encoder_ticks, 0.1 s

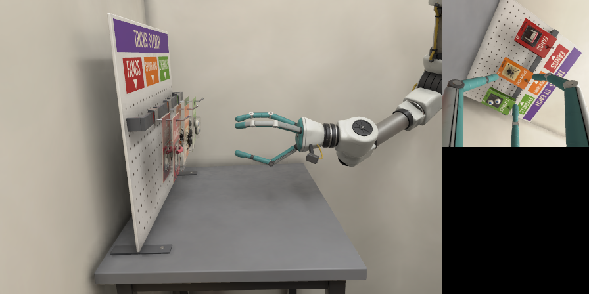R joints -22 15 -6 95 -115 -36 131, 517 -324 1003, 94 -35 7, -7 2 100, 89, tips 0 -51 199, 44 25 199, -45 26 199. Torso joints 546. Base. Camera 808 487 1192, -28 -93 -25, -95 30 -5
1796,2220,1979,3129,740,1642,3539,89,0,-51,199,44,25,199,-45,26,199,546,0,0,2048

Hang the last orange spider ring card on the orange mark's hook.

done
